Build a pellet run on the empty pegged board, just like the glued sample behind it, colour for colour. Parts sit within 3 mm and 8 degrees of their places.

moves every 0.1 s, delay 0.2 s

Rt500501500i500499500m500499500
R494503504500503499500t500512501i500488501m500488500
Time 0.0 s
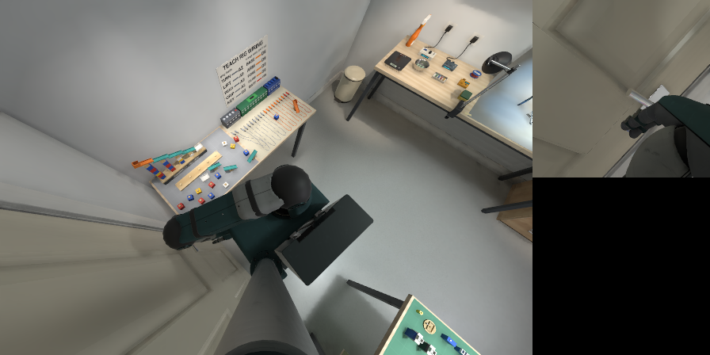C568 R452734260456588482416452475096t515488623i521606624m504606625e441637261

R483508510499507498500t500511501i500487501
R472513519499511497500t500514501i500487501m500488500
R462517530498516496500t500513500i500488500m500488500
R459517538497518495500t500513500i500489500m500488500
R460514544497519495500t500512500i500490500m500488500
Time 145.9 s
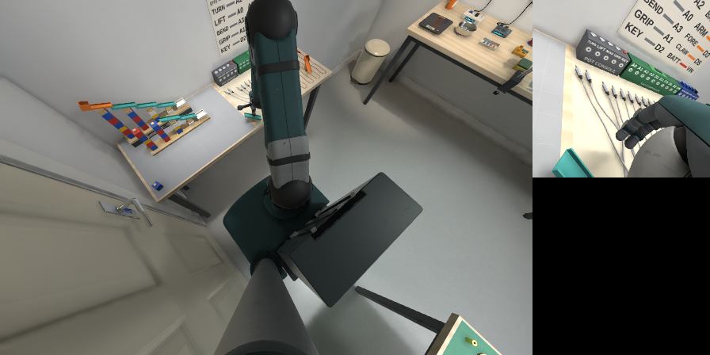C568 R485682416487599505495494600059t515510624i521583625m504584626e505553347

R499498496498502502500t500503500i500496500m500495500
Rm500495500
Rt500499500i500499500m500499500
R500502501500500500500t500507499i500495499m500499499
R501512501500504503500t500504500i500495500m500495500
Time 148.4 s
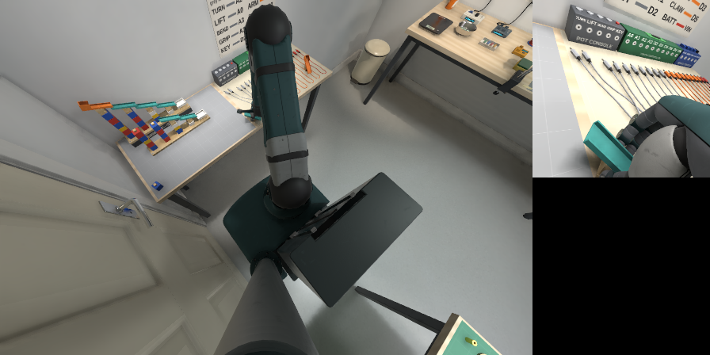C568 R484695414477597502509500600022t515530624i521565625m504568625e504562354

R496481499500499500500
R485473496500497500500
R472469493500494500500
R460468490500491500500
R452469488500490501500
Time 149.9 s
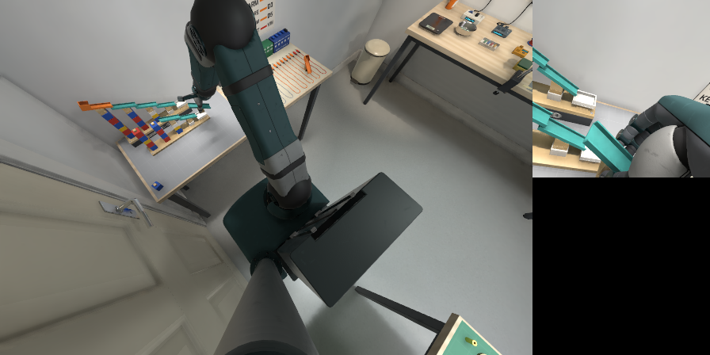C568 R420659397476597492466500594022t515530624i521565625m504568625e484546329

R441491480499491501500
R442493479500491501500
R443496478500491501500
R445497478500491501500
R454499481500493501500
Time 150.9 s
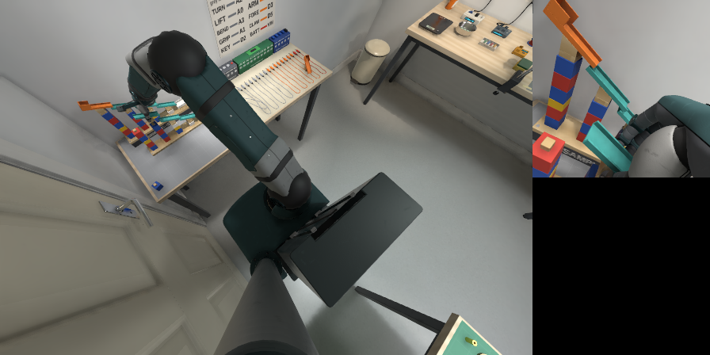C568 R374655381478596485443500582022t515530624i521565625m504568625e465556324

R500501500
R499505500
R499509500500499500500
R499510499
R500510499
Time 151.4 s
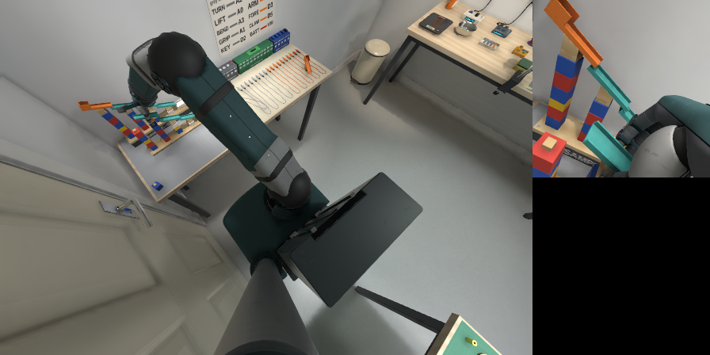C568 R374656380477596485443500582022t515530624i521565625m504568625e465557325

R500508500
R500506501
R500506500
R500506500
R500504500500500500500
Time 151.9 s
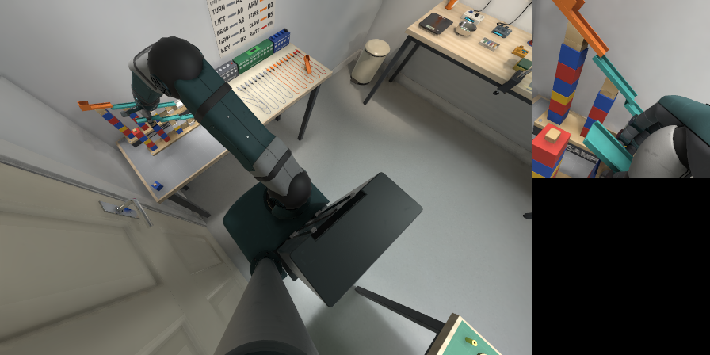C568 R374661380478596485442499582022t515530624i521565625m504568625e463559326

hold
hold
Rt501509498i500494498m500497499
Rt499500500i500499500m500499500
Rt500498500i500502500m500502500
Rt500498500i500503500m500503500
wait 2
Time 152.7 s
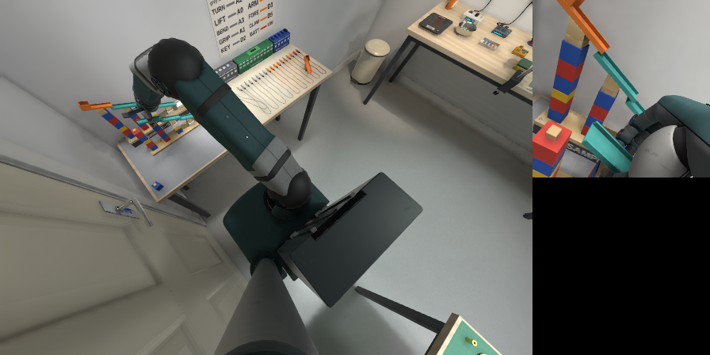C568 R374662380478596485442499582025t515527624i521566625m504569625e463560326

R500495500t500491500i500509500m500508500
R500486500t500490500m500507500
R501479500
R501476500t500495500i500503500
R502476493500499500500
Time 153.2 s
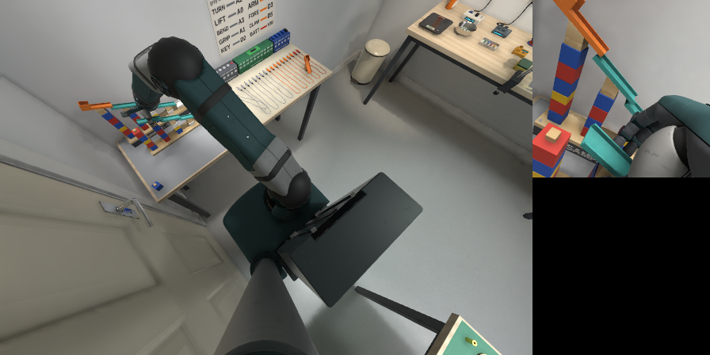C568 R374660380478596485442500582039t515521624i521574625m504576625e463559325

R504477480500498500500
R509481464500496500500
R513487451500495500500
R516493444499494500500
R517498442499494500500
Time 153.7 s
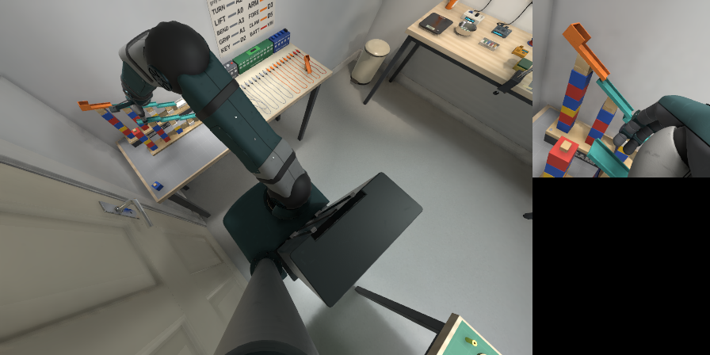C568 R377647369478596484439499579046t515517624i521577625m504577625e471546316

R519500442499494501500
R520501442499493501500
R521502442498493501500
R522504442498493501500
R522506442498493501500
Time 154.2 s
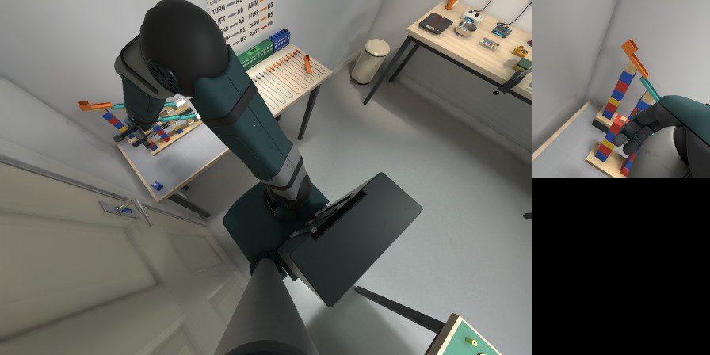C568 R387646339478596481430498571046t515516624i521577625m504577625e481536303

R523507443497493501500
R524511444497492500500
R525515444497492501500
R524521446497492501500
R521528450498491501500
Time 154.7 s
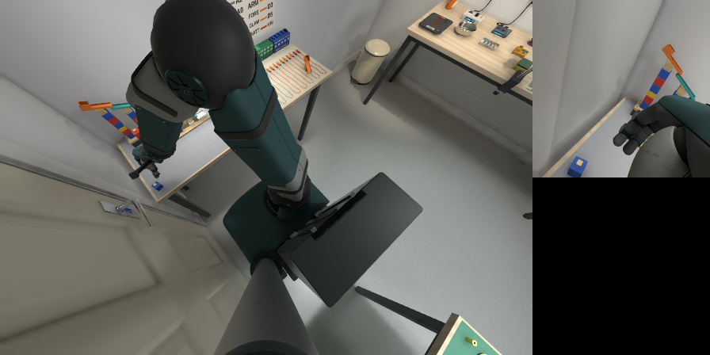C568 R401650309479594474421499561046t515516624i521577625m504577625e489532294

R518538456498492500500
R514547465498493500500
R509547476
R504539486499498500500
R502526493
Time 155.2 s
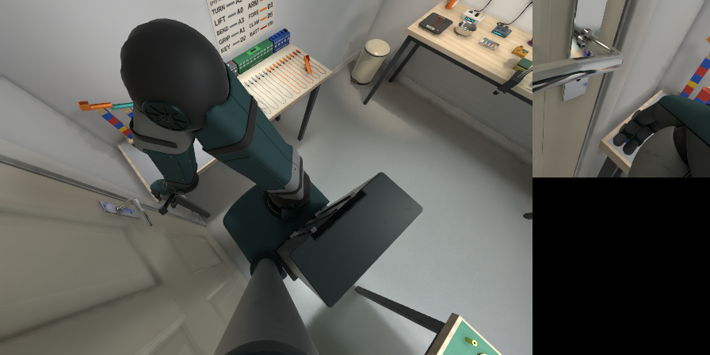C568 R410667289481593469414499551046t515516624i521577625m504577625e477537290

R501511498
hold
R500500500500500500500
R500500499
B504500497
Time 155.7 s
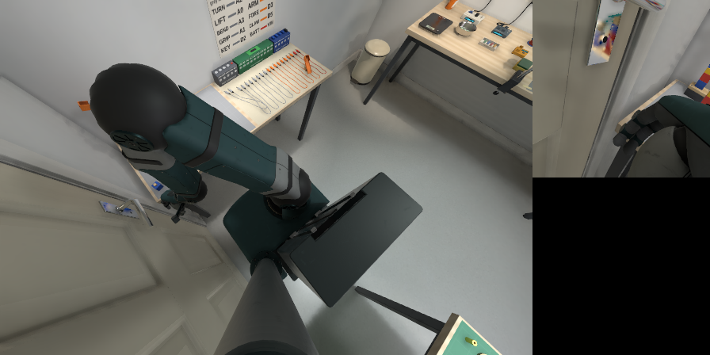C568 R412679285482593468413500549046t515516624i521577625m504577625e465545290

B514500489
B529499478
R499501503 B542499466
B551498460
B557497456
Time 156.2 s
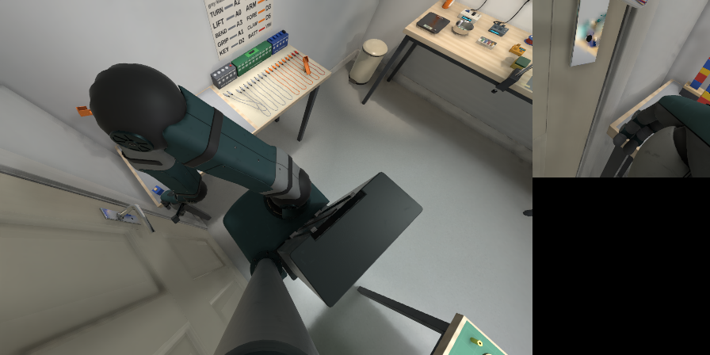C568 R412678285482593468413500549046t515516624i521577625m504577625e463545293

B558497456
B553498461
B544498468
B532499476
B518499488
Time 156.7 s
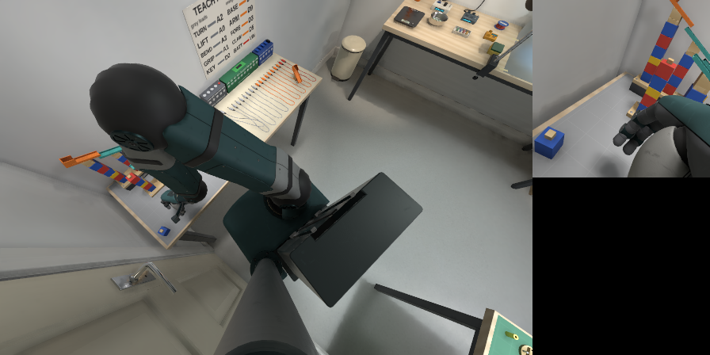C568 R412679285482593468413500549046t515516624i521577625m504577625e465545292

R501499498
R501499498
hold
hold
hold
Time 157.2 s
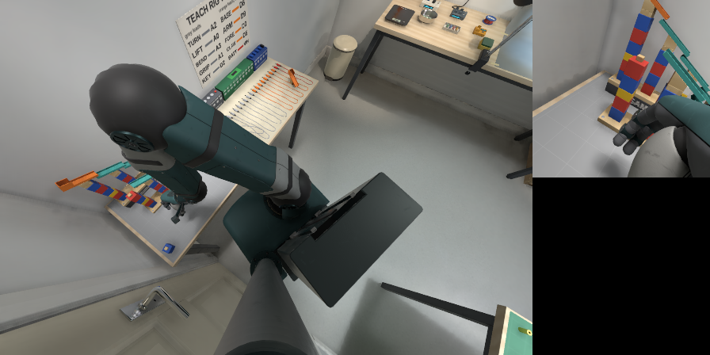C568 R412678285482593468413500549046t515516624i521577625m504577625e465545290

hold
R495501489500497500500
R490502476500493500500
R485503462500490500500
R483503450500488500500
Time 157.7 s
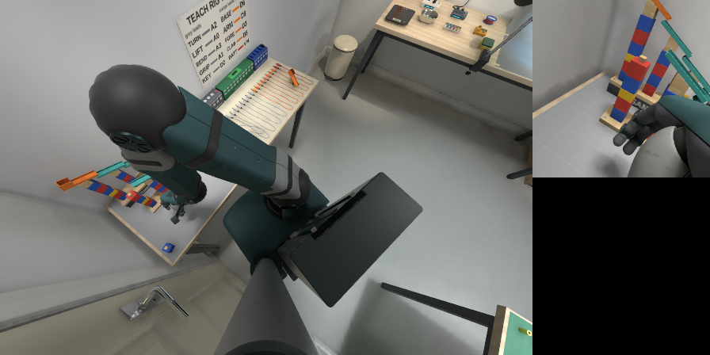C568 R410679281483593467411500546046t515516624i521577625m504577625e464545287

R485505444500487500500
R488507445500487500500
R492508454500490500500
R496507466499493501500
R499504481499496501500
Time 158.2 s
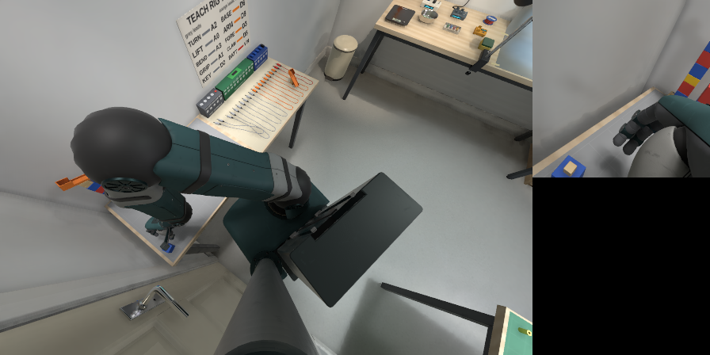C568 R403682258491593465404500527046t515516624i521577625m504577625e461549276

hold
hold
hold
R500510500502498499500t500503500i500499500
R500519500504496499500t500509499i500495500m500498500
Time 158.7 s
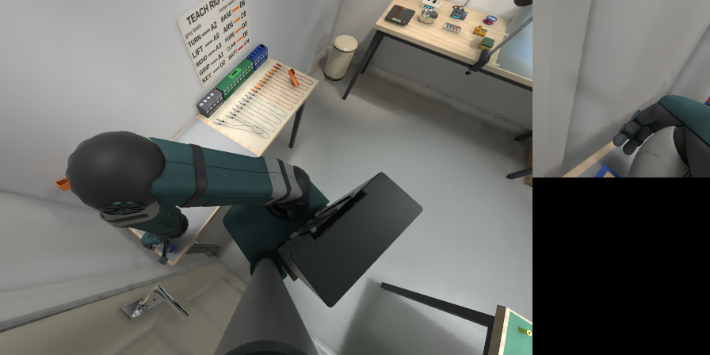C568 R402684249492593464402500520046t515516624i521577625m504577625e459551272

R500522500503496499500t500503500i500499500m500500501
R500520500502497500500t500508499i500495499m500497500
R501517500t500501501i500497500m500496500
R500513500m500495500
R500507500500500500500t500500501i500500501m500499500
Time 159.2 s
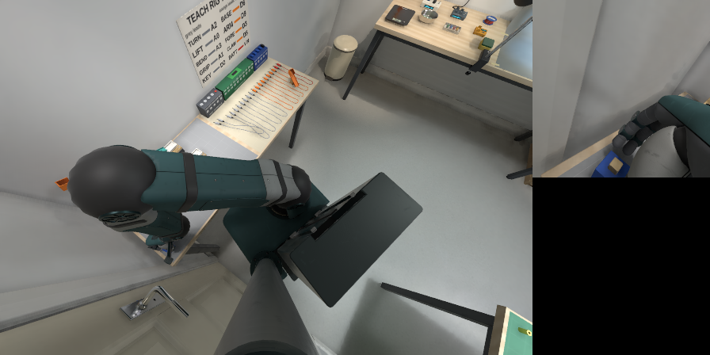C568 R402693249495595468401500515036t515523624i521573625m504576625e453559270

Rt501509498i500495499m500497499
Rt500499500i500499500m500498500
Rt500503500i500496500m500496500
Rt499497501i500501501m500496501
Rm500496500
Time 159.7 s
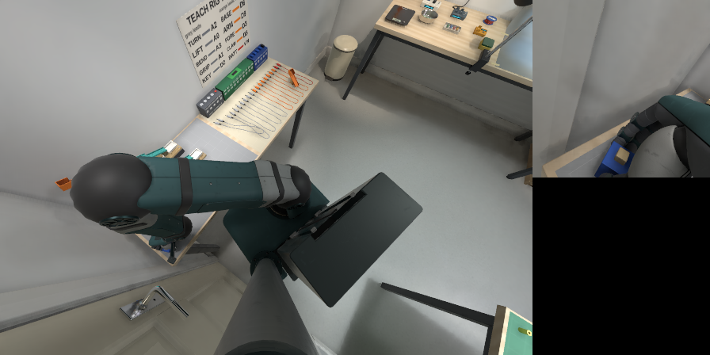C568 R402696249495595468401500515030t516526624i521570625m504571625e451561269

Rt500503500i500498500m501500500
Rt501511497i500492498m500498499
Rt501518495i499488497m500496498
Rt501518495i499488497m500494498
Rt502518495i499487497m500493498
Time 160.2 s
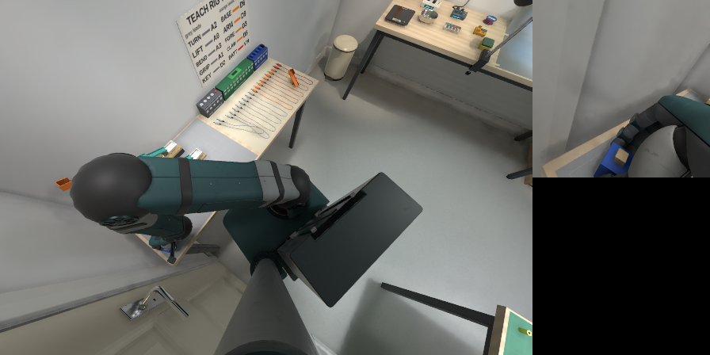C568 R402696249495595468401500515026t515527624i521568625m504568625e452561269

Ri500487496
hold
hold
R499490501
R498479502500501500500
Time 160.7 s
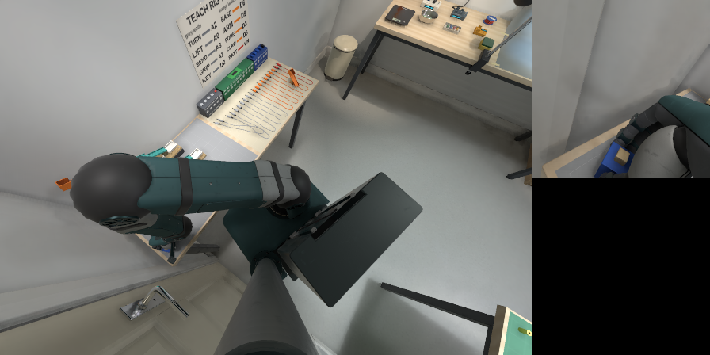C568 R402696249495595468401500515025t515527624i521567625m504567625e452561269

R494468508500503500500
R488460515500505500500
R481456523499507499500
R477456530499509499500
R475458535499510499500
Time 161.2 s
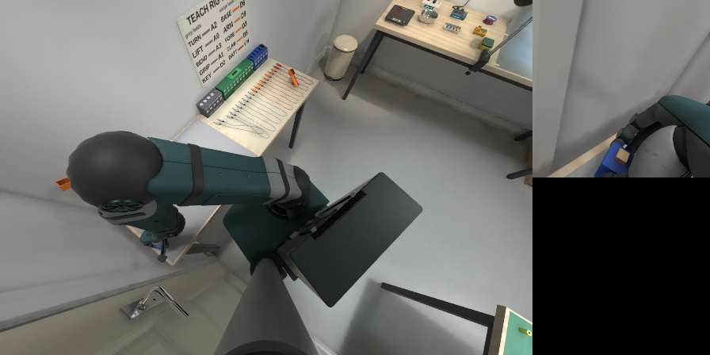C568 R398681253494595468402500520025t515527624i521567625m504567625e462548276

R474460539499511499500
R474463544499512499500
R475467547499512500500
R476473551499512500500
R478479552499511500500
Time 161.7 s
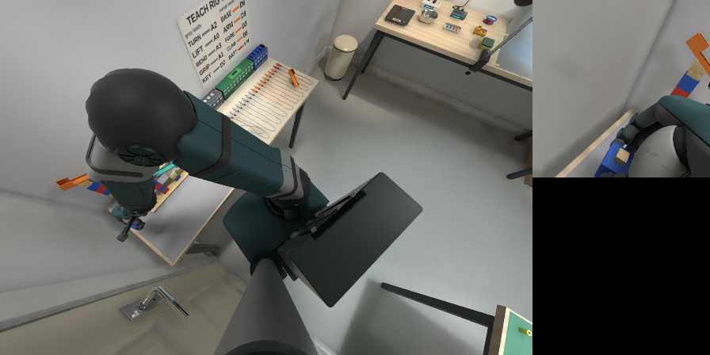C568 R386661271490594467407503537025t515527624i521567625m504567625e471540284

R483488545500509500500
R488497535500507500500
R494501520
hold
R501499503
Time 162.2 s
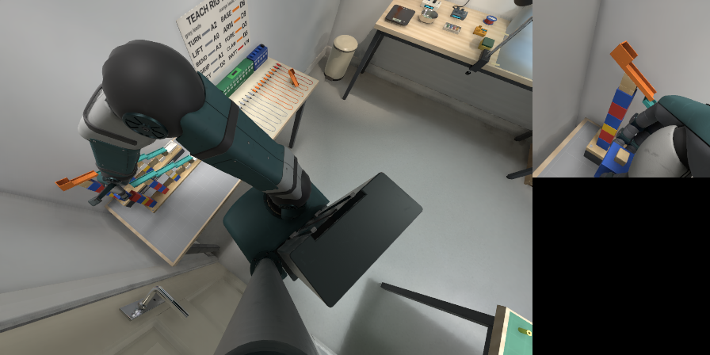C568 R375652295484593468416504554025t515527624i521567625m504567625e471540292

hold
R500500501
hold
R500503500
R500507500501499500500
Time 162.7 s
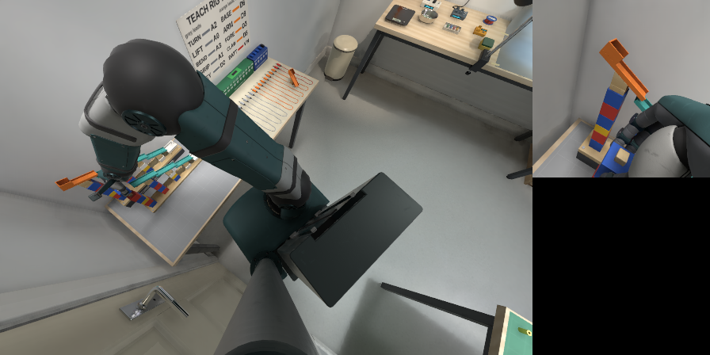C568 R375652296484594469416504555025t515527624i521567625m504567625e471540292

R500510499502498501500
R500510499
R500508500
R500506500
R500506500
